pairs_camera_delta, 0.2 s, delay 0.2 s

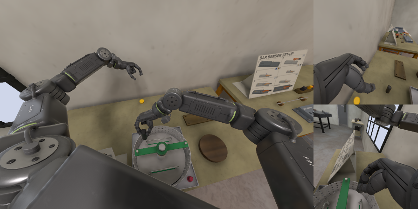R -58 121 457, -12 90 42, -96 -21 17, 19, tips 13 22 104, 20 52 105, 5 55 105, -8 36 47, -18 35 43. L -117 -175 640, 54 75 38, -55 66 -52, 45, tips 12 -11 104, 20 -68 106, 6 -68 105, -8 -34 55, -18 -32 50. Base. Head 21 52. Camera 723, 0 -62 -78

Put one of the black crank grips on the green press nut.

R: position x=-29 y=+42 z=-41 rotation rx=-0.3 ry=-7.1 rz=-8.5 grip=-15 thumb thumb_x=+2 thumb_y=+16 thumb_z=-5 index index_x=-1 index_y=-8 index_z=-3 middle middle_x=+0 middle_y=-7 middle_z=-3 ring ring_x=+0 ring_y=+0 ring_z=+0 little little_x=+0 little_y=+0 little_z=+0 | L: position x=+0 y=+0 z=+0 grip=+1 thumb thumb_x=+0 thumb_y=+0 thumb_z=+0 index index_x=+1 index_y=+0 index_z=+1 ring ring_x=+0 ring_y=+0 ring_z=+0 little little_x=+0 little_y=+0 little_z=+0 | base forward=+0 left=+0 turn_left=+0.0 | head pan=-0.1 tilt=+0.0
